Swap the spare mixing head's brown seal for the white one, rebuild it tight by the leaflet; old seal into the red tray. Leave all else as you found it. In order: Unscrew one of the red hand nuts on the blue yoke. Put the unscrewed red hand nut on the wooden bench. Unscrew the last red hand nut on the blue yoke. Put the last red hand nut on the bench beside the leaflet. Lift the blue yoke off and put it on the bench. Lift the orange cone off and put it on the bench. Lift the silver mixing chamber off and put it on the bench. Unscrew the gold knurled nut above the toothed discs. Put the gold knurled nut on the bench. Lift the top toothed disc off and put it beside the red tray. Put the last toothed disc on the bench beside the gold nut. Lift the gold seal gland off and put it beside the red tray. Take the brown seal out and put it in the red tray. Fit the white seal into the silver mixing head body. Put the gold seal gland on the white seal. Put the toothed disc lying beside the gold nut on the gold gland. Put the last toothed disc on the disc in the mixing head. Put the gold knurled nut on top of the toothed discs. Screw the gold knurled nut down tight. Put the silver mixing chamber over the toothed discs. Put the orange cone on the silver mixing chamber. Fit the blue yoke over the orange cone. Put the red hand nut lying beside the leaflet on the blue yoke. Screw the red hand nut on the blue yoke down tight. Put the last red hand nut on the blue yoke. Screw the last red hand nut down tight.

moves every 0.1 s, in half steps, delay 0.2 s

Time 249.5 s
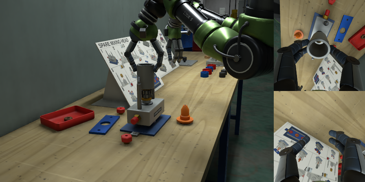C516 R540550557500600500530500405051t500465646i512533647m488533647e615520496 L506544469502600498401502515050t500533645i512466647m488466647e567527404

L501544498
L501538498
L502528496
L503520499
L503510499
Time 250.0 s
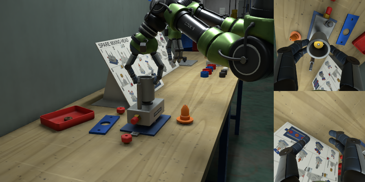C516 R540550557500600500530500405051t500465646i512533647m488533647e615520496 L506555469502600498401502515050t500533645i512466647m488466647e569527400

hold
hold
hold
L501500498t500492499i500507499m500507499
Lt500499500i500501500m500501500
Lt500501500i500498500m500498500
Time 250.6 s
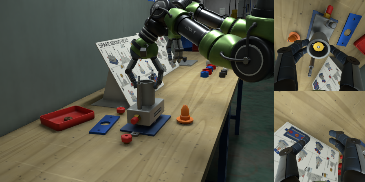C516 R540550557500600500530500405051t500465646i512533647m488533647e615520496 L506558469502600499401502515050t500533645i512466647m488466646e570527399

Lt500502500i500497500m500497500
Lt500503500i500496500m500496500
Lt500508500i500493500m500493500
Lt500508500
Li500496500
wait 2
